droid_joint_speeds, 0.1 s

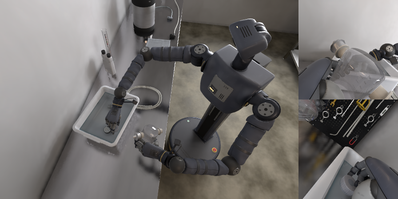R joints 74 51 -88 78 110 -21 -32, 682 -223 985, 28 24 -93, 72 59 37, 37, tips 15 11 124, 15 83 126, 7 44 74, -10 40 66, -22 39 59. L joints 43 18 -34 85 87 -54 3, 581 -40 1077, -23 -77 -60, -79 50 -35, 73, tips 15 -3 124, 21 -90 125, 4 -92 125, -12 -93 122, -28 -90 109. Torso joints 758. Camera 762 238 1945, -32 -45 -83, -82 57 1

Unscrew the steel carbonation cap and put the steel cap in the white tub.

[0.33, 0.09, -0.04, 0.17, -0.20, -0.21, 0.39, 0.62, 0.000, 0.000, 0.000, 0.000, 0.000, 0.000, 0.000, 0.000, 0.000, 0.000, 0.000, 0.000, 0.000, 0.000, 0.000, 0.00, 0.00, 0.00, 0.00, 0.00, 0.00, 0.00, 0.39, 0.000, 0.000, 0.000, 0.000, 0.000, 0.000, 0.000, 0.000, 0.000, 0.000, 0.000, 0.000, 0.000, 0.000, 0.000, 0.000]
